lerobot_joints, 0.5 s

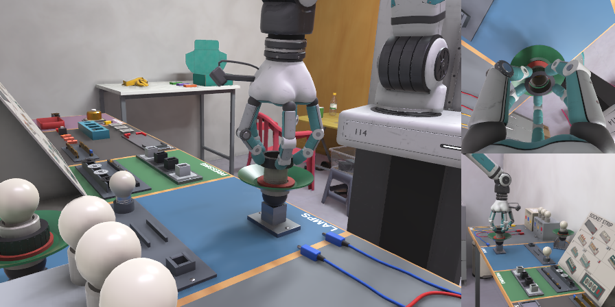R joints 6 7 123 -6 53 -160, 459 -65 128, -7 -8 -99, -92 38 3, 49, tips 0 -30 146, 32 -11 146, 21 28 146, -19 26 146, -28 -9 146. Torso joints 619. Camera 928 259 289, -71 -64 -28, -67 74 2
{"j1.pos": 6.3, "j2.pos": 7.3, "j3.pos": 123.1, "j4.pos": -6.2, "j5.pos": 53.0, "j6.pos": -160.2, "grip.pos": 31, "thumb_x.pos": 0.0, "thumb_y.pos": -29.8, "thumb_z.pos": 145.7, "index_x.pos": 31.7, "index_y.pos": -10.8, "index_z.pos": 145.6, "middle_x.pos": 21.1, "middle_y.pos": 28.2, "middle_z.pos": 145.9, "ring_x.pos": -19.4, "ring_y.pos": 26.0, "ring_z.pos": 146.0, "little_x.pos": -27.7, "little_y.pos": -9.1, "little_z.pos": 145.7, "t1.pos": 618.5}

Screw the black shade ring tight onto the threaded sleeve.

{"j1.pos": 6.7, "j2.pos": 9.4, "j3.pos": 123.9, "j4.pos": -5.9, "j5.pos": 49.9, "j6.pos": -157.0, "grip.pos": 22, "thumb_x.pos": 0.0, "thumb_y.pos": -10.0, "thumb_z.pos": 136.2, "index_x.pos": 4.9, "index_y.pos": -1.0, "index_z.pos": 132.0, "middle_x.pos": 1.1, "middle_y.pos": 5.2, "middle_z.pos": 130.9, "ring_x.pos": -1.6, "ring_y.pos": 2.9, "ring_z.pos": 131.2, "little_x.pos": -1.7, "little_y.pos": -0.8, "little_z.pos": 130.7, "t1.pos": 618.6}
